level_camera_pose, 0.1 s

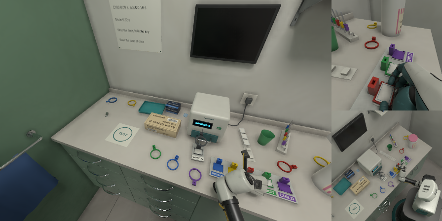R 402 653 287, 17 84 52, 95 0 -31, 22, tips 16 21 107, 17 72 108, 6 44 66, -10 42 59, -22 41 53. Base. Camera 669, 0 64 77, 100 0 0
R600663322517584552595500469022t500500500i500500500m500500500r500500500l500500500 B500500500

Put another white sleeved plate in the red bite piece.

R600663322517583552595500469023t501499500i499501500
